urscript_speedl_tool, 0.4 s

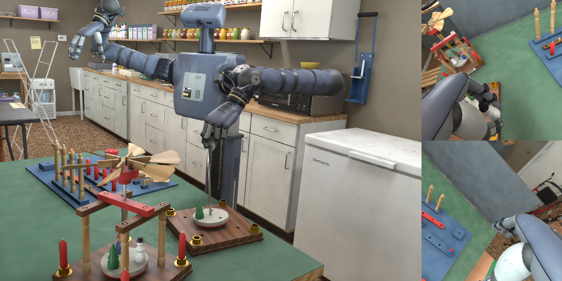R -460 54 1429, 0 100 0, -66 0 -75, 96, tips 15 -12 123, 21 106 124, 4 106 125, -13 107 122, -28 104 102. L 17 273 1044, -14 98 15, 64 -3 77, 14, tips 15 -32 124, 24 -59 125, 6 -62 125, -10 -42 56, -22 -42 51. Base. Camera 466, 1 24 97, 100 -5 0

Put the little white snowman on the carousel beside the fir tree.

speedl(in_tool([0.000, 0.000, 0.000, 0.00, 0.00, 0.00]), a=5) # right
rq_move(0) # right
set_thumb([0.000, 0.000, 0.000]) # right
set_index([0.000, 0.000, 0.000]) # right
set_middle([0.000, 0.000, 0.000]) # right
set_ring([0.000, 0.000, 0.000]) # right
set_little([0.000, 0.000, 0.000]) # right
speedl(in_tool([-0.258, -0.039, -0.054, -0.02, -0.06, 0.02]), a=5) # left
rq_move(254) # left
set_thumb([0.000, 0.000, 0.000]) # left
set_index([0.000, 0.000, 0.000]) # left
set_middle([0.000, 0.000, 0.000]) # left
set_ring([0.000, 0.000, 0.000]) # left
set_little([0.000, 0.000, 0.000]) # left
set_base([0.000, 0.000, 0.000])
